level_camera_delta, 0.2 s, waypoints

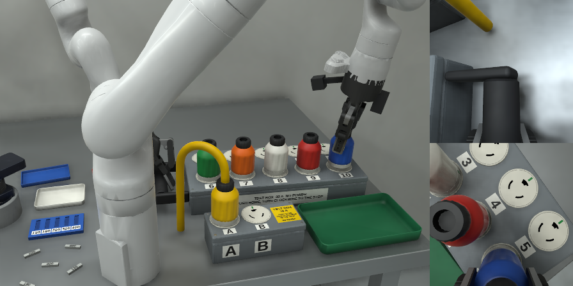R 265 429 845, -16 98 7, 44 1 90, 47. L -115 522 818, 44 87 -23, -90 42 -13, 29. Camera 557, 0 46 89, 100 0 0

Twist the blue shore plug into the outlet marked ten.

R497516497499500501490 L500499500500499500471
